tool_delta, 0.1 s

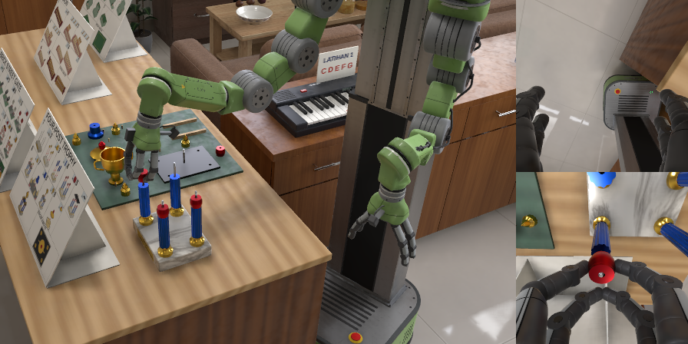R -275 995 1378, -23 97 -12, 51 1 -86, 23, tips 18 -20 146, 18 20 146, -18 5 145, -18 -5 146. L 346 1048 1196, 0 100 0, -78 0 63, 126, tips 18 74 147, 18 -74 147, -18 -74 147, -18 74 147. Base. Camera 1956, 2 58 82, 100 -4 0

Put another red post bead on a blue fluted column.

R503499512500500500485t500514495i500481492m500483491r500518491 L500500500 B500500500
